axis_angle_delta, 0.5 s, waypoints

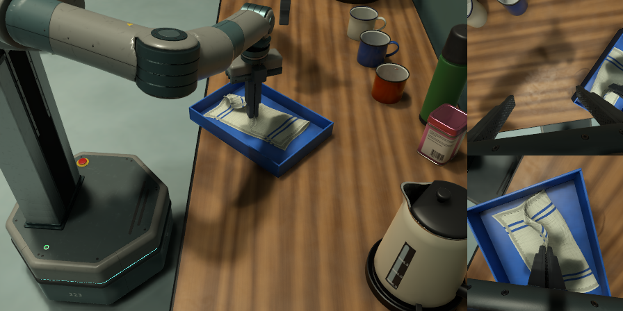R 597 -118 830, 0 0 -100, 91 41 0, 2. L 665 128 996, 0 0 -100, 0 -100 0, 128. Camera 633 -1077 1624, -6 71 -70, 100 8 0

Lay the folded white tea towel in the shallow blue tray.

right position: 0.4 0.5 -0.1; rotation: 0.47 -0.88 -0.08 0.2; gripper: 0.0
left position: 0.0 0.0 0.0
